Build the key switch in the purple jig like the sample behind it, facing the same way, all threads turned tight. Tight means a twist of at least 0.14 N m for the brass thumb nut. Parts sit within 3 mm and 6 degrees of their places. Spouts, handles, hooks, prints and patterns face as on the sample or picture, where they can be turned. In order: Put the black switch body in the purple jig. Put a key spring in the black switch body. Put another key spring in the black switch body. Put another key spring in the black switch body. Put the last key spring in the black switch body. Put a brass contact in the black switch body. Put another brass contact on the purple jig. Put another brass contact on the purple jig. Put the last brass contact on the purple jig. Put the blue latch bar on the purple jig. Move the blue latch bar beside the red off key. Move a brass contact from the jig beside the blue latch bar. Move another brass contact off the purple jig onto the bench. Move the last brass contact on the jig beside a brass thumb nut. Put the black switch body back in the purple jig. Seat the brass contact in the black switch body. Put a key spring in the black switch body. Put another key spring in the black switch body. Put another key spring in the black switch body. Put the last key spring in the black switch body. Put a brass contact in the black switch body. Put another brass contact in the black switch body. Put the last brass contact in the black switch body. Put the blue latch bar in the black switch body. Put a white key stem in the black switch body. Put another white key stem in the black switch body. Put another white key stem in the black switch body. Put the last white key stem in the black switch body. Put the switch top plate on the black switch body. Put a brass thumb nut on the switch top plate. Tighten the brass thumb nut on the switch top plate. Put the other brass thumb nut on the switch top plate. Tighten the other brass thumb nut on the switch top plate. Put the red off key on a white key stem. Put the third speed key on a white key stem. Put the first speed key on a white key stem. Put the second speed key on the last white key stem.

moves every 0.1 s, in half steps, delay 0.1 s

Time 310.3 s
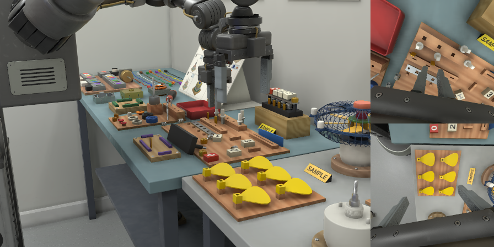C516 R530552478500600500582500557110e503464425 L524588599500600500560500420022e480493634

hold
L500508500500498500500
L500516500
L498528499499498502500
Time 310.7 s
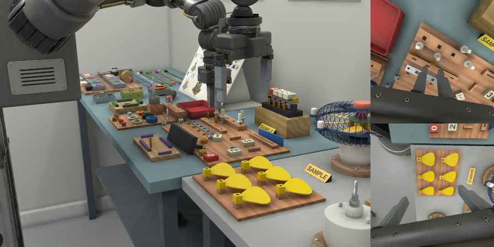C516 R530552478500600500582500557110e503464425 L523589598501600501560500420022e480494634

L500536500
L500536500
L500532500
L500522500
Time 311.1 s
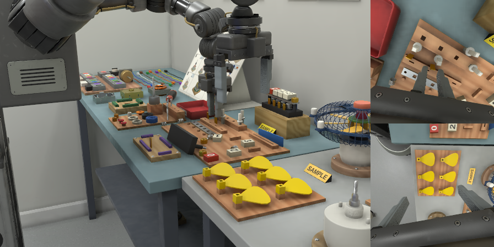C516 R530552478500600500582500557110e503464425 L524595598500600500561500421022e481498634

L500512500
hold
hold
L497500501500500500478
hold
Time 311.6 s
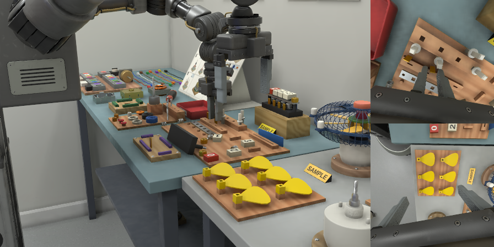C516 R530552478500600500582500557110e503464425 L524598598500600500561500421022e482500633

L500500500
hold
hold
hold
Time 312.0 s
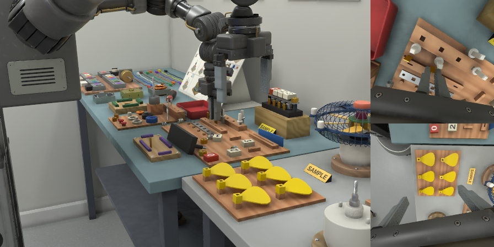C516 R530552478500600500582500557110e503464425 L524598598500600500561500421011e482501633

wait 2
L500492500
L500482500
L498460499
L495440497
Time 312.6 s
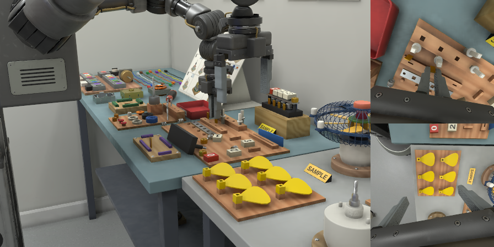C516 R530552478500600500582500557110e503464425 L524595598500600500561500421011e482499634

L482428484500502500500e489442503
L464430466500506500500
L437448445500510500500
L418468427500512500500
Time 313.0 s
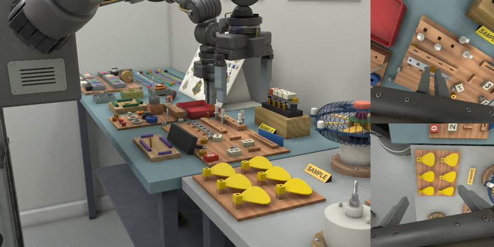C516 R530552478500600500582500557110e503464425 L519582594501600500559500419011e480490634

L407486415499514502500
L404492411499516502500
L401496409499516502500
L401498409500516500500e520490437
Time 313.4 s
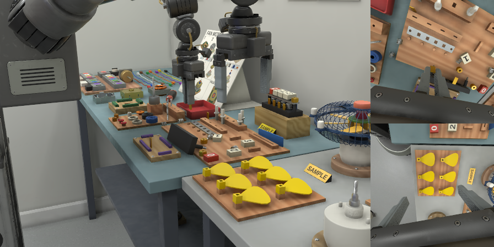C516 R530552478500600500582500557110e503464425 L500579577501600500551500414011e480486631

L403500410502516501500
L405502414501516503500
L414514422499514502500
L426526434499512502500
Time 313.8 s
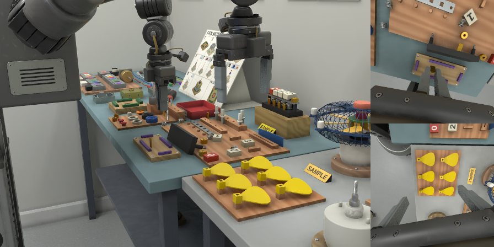C516 R530552478500600500582500557110e503464425 L481579560500600501541501409011e484485617

L448540454499508502500
L470548472
L488546488498502499500
L497534498
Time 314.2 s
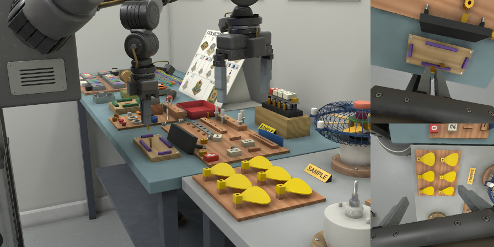C516 R530552478500600501582500557110e503464425 L472587551500600500536501407011e488491604

L499518502
hold
hold
hold
L500502500
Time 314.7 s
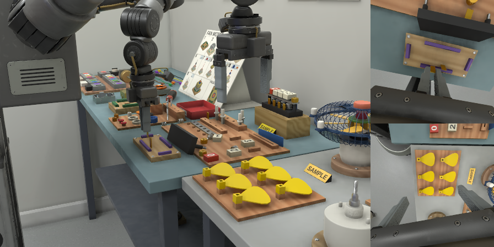C516 R530552478500600501582500557110e503464425 L471591551500600500536500407011e489496603

L500506500
L500508500
L500510500
L500508500
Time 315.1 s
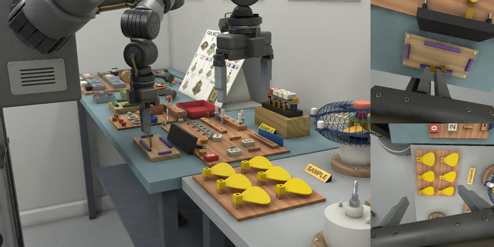C516 R530552478500600500582500557110e503464425 L472592551500600500536500407011e489497603

L500508500
hold
hold
hold
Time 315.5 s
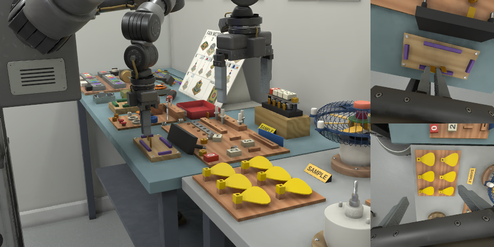C516 R530552478500600500582500557110e503464425 L472593551500600500536500407011e489498603

L499502502
L499504502
L499508502
L500510500
L498512499
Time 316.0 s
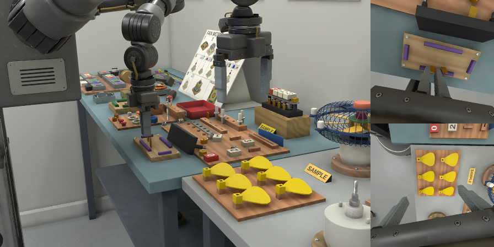C516 R530552478500600500582500557110e503464425 L472594551500600500536500407011e489499603

L498510499
L500510500
L500508500
hold
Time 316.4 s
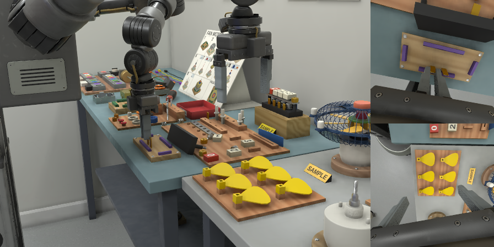C516 R530552478500600501582500557110e503464425 L471596551500600500536500407011e489501603

hold
L500502500500500500510
L500500500500500500506
Le499494497
hold
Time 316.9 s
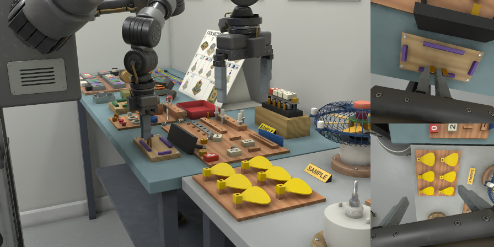C516 R530552478500600500582500557110e503464425 L471596551501600500536500407020e489501602

hold
hold
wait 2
L500494500
L500486500
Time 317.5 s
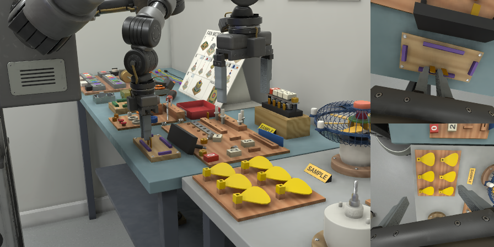C516 R530552478500600500582500557110e503464425 L471596551501600500536500407017e489500602

L499464502
L501446503
L512434514
L525436532500500500505
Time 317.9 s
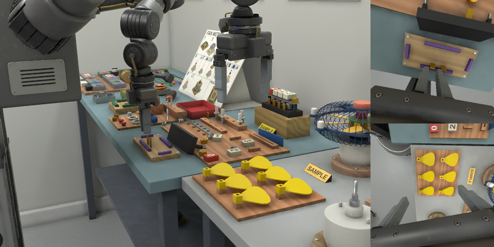C516 R530552478500600500582500557110e503464425 L472590551501600500536500407017e488495603

L543452559
L557474579
L569492591499498502500e474492597
L571504595e473498591
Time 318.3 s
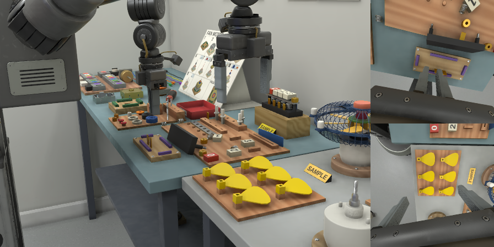C516 R530552478500600501582500557110e503464425 L479580561501600500536500407017e485487617

L573510596
L572514598
L573514596
L573514596
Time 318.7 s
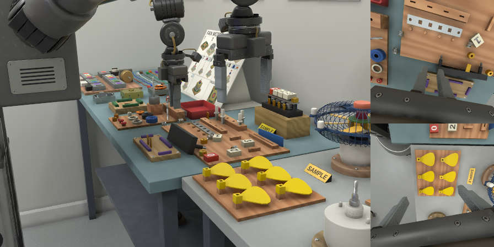C516 R530552478500600501582500557110e503464425 L494582581500600500537500407022e479487634

L571514595501498498500
L569514591
L564514583
L557516575e494504510
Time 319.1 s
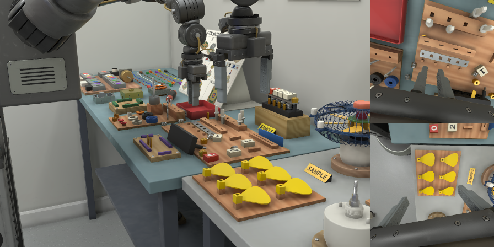C516 R530552478500600500582500557110e503464425 L508585600500600500537500407022e475490644

L540516553e498504503
L525512532e500504500
L511506513e502508501
hold
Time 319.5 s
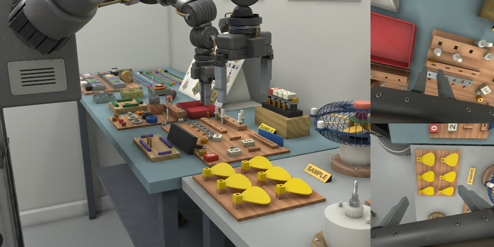C516 R530552478500600500582500557110e503464425 L517588611500600500537500407022e474492646

hold
hold
hold
hold
L500506500
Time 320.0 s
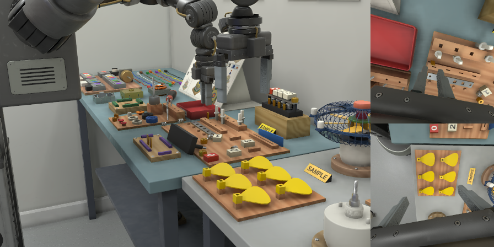C516 R530552478500600500582500557110e503464425 L518588612500600500537500407022e474492646

L500516500
L500528500
L500534500
L500536500
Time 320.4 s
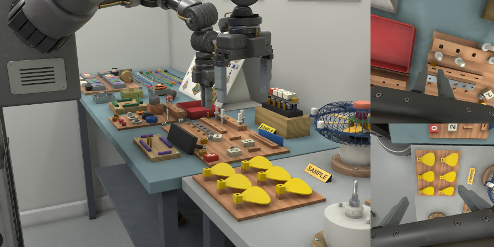C516 R530552478500600500582500557110e503464425 L518592612500600500537500407022e474494646

L500532500
L498522499
L498512499
hold
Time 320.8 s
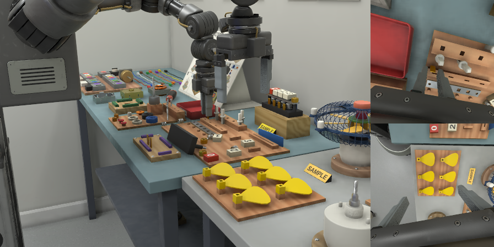C516 R530552478500600500582500557110e503464425 L518597612500600500537500407022e475499645

hold
L500500500500500500478
hold
hold
hold
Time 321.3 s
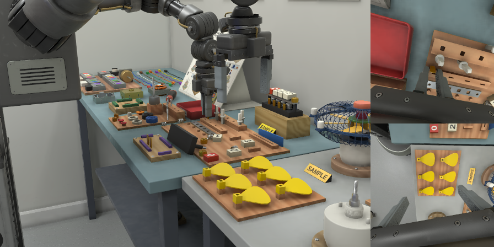C516 R530552478500600500582500557110e503464425 L518598611500600500537500407012e475499645

hold
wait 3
L500494500
L500484500
L500462500
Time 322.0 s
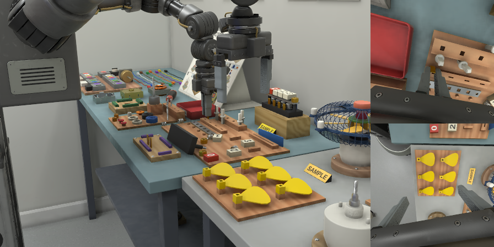C516 R530552478500600500582500557110e503464425 L518597611500600500537500407011e475499645

L498440499
L491426492
L480424479
L460438454e493454493
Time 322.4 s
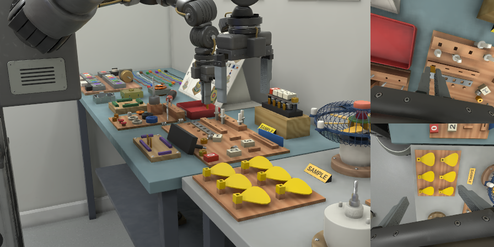C516 R530552478500600500582500557110e503464425 L517585611501600500537500407011e474492646

L440456433e497460486
L426478417e505478480
L420488409
L416496407
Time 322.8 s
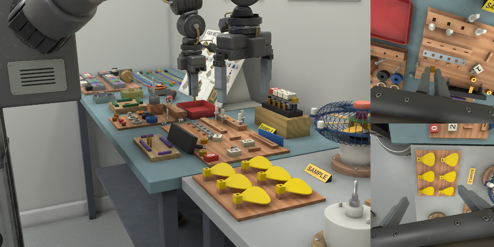C516 R530552478500600500582500557110e503464425 L505577597501600500537500407011e473484644

L415500406499502502500
L413502405
L415502406
L417504410e533498412
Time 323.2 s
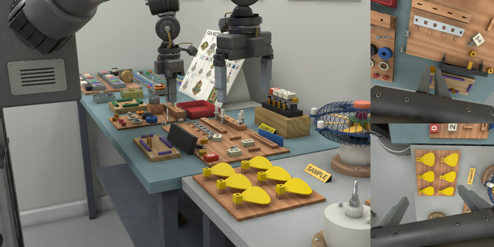C516 R530552478500600500582500557110e503464425 L487577578501600500537500407011e478484635

L420510412e532498405
L430520422
L444530438
L463544461
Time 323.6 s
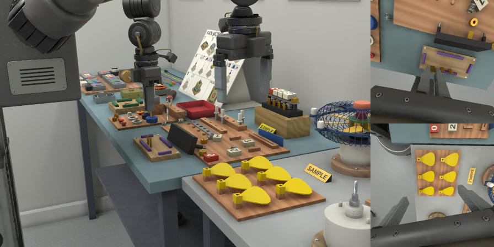C516 R530552478500600501582500557110e503464425 L472580562500600500537500407011e484484617

L481552481
L493548496500502500500
L498532499
L500516500
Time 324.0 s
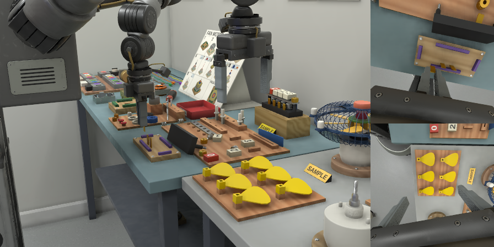C516 R530552478500600500582500557110e503464425 L469589558500600500536500407011e488493609

hold
hold
hold
hold
L502504501
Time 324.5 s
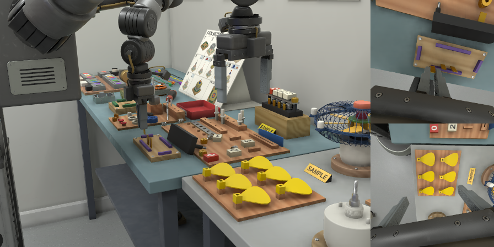C516 R530552478500600500582500557110e503464425 L469590558500600500536500407011e488495609

L500506500
L500508500
L500510500
L500510500
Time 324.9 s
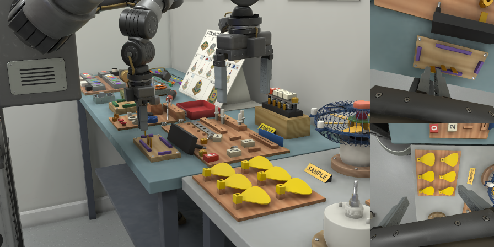C516 R530552478500600501582500557110e503464425 L469592558500600500536500407011e488496609

L500508500
hold
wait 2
L500502500
L499506502
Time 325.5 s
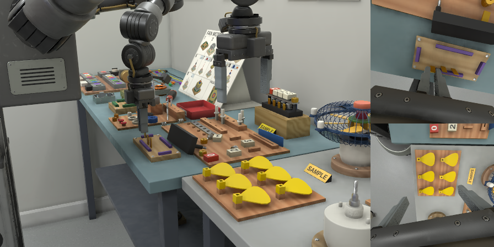C516 R530552478500600501582500557110e503464425 L469593558500600500536500407011e488498608

L499508502
L500510500
L500510500
L498512499
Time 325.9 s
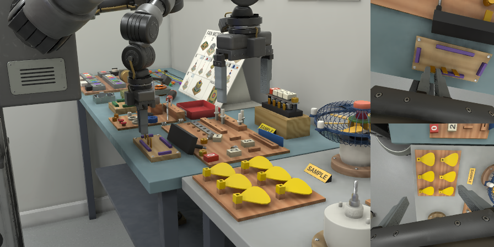C516 R530552478500600500582500557110e503464425 L469595558500600500536500407011e489499608

L498510499
L500508500
hold
hold
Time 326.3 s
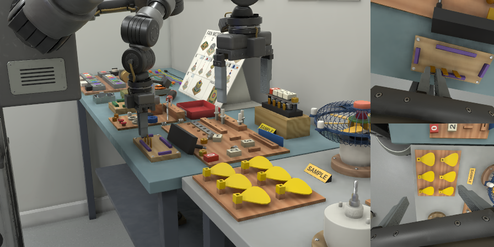C516 R530552478500600500582500557110e503464425 L469596558500600500536500407011e489501608

hold
L500502500500498500510
L500500500500498500506
L500500500500500500500
hold
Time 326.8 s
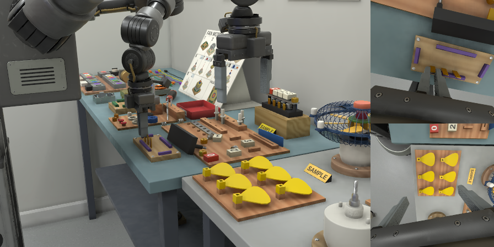C516 R530552478500600500582500557110e503464425 L469596558500600500537500407013e489501608

hold
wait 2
R504492509 L499492502
R509486524 L499484502
R521484555500502500500 L500462500
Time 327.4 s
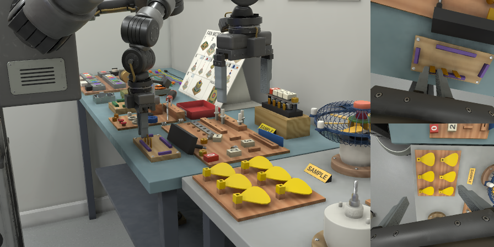C516 R531551478500600501582500557110e503464426 L469596558500600500536500407017e489500608

R532488585500504500460 L501440503
R543492610500506500460 L502420508e483420516
R545498621500506500460 L503412523
R545512621500506500460e538502626 L504416547
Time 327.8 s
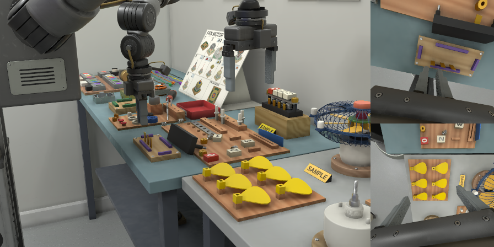C516 R537549493500600500583500555096e509461440 L469585558500600500536500407017e487490610

R545528619500506500460 L508426575
R542552612501504498460 L511438598
R541570609501504498460 L514442612
R541582602501506498471 L514446616e420460627
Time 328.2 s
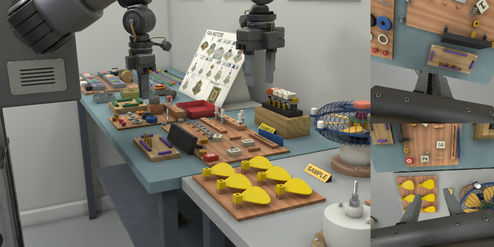C516 R546554517499600500585501552042e517464465 L471570571500600500536500407017e479476627

R539586597 L512448615e406446609
R537588593501504498500 L512450615e399452600
R535586589501504498500 L514456616e403474591
R532584578499504497500 L513468620e403482582
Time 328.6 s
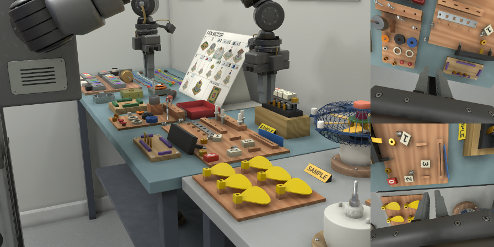C516 R553571537499600500587501549013e521478488 L473559595500600500536500407017e460467650

R528578569499504497500e494586587 L515478626e405488571
R522562549 L515484626e414504565
R514542527 L514488623e421506553
R508520510 L513488620e429498539
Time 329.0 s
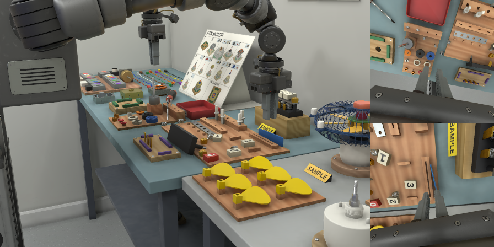C516 R559586551500600500588501547013e520494506 L476554620500600499536499407017e441465667

L513488613e442502530
L511490586e461506521
L508496559
L506498529
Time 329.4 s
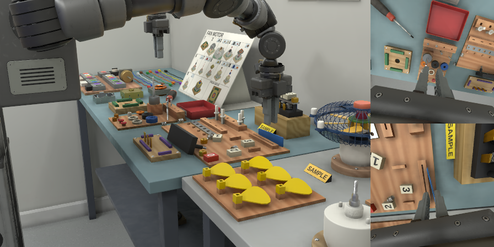C516 R559589553500600500588500547013e520497509 L479552641500600499536499407017e429466674

hold
hold
hold
hold
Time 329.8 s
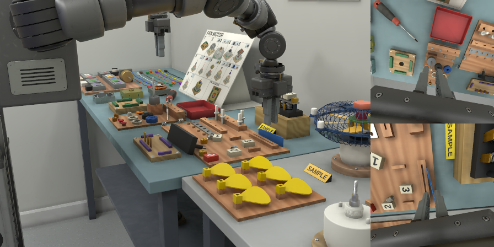C516 R560589553500600500588500547013e520497509 L479551645500600500536500407017e427467675

R500510500
R500522500
R499534497502500501500
R499536497
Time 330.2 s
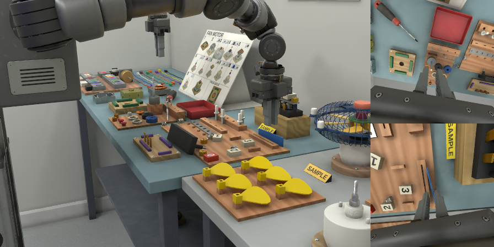C516 R560591553500600500588500547013e520498509 L479552645500600500536500407017e428467675

R499530497
R500518500
hold
R500502500
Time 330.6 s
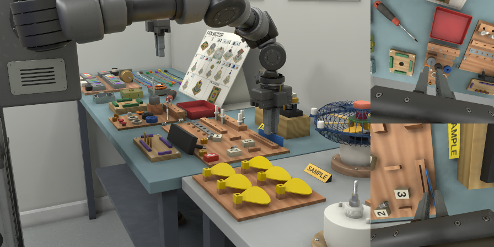C516 R560596552500600501588500547013e520502509 L479551645500600500536500407017e428467675

R500500500
R500500500500500500487
hold
hold
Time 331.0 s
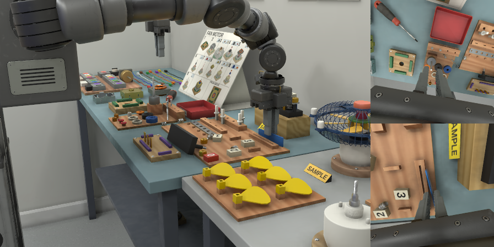C516 R560597552500600501588500547004e520503509 L479551645500600500536500407017e428467675

hold
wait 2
R500494500
R498484499
R498464499
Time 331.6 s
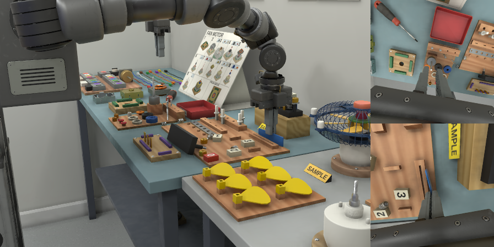C516 R560596552500600501588500547002e520502509 L479552645500600500536500407017e428467675

R491446499
R469434500500502500500
R444440499
R415456497499504502500
